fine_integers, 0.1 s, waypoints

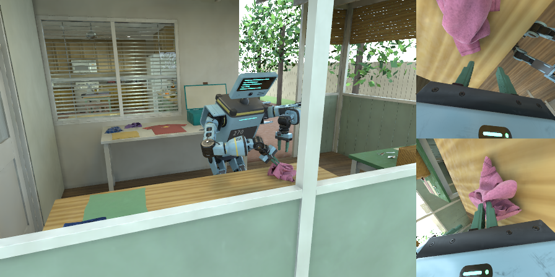R 530 -60 914, 14 68 -72, -15 -70 -70, 5. L 432 96 952, 0 0 -100, -99 -14 0, 50. Base. Camera 1728 -1318 1547, -82 50 -26, 53 85 -2
52972,-6029,91386,-23583,2513,-938,538,43227,9631,95239,23694,-20619,17,5049,0,0,0

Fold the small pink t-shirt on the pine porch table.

51028,-7463,93802,-24290,2505,-808,420,43272,9605,95175,23699,-20623,16,5049,3,17,0
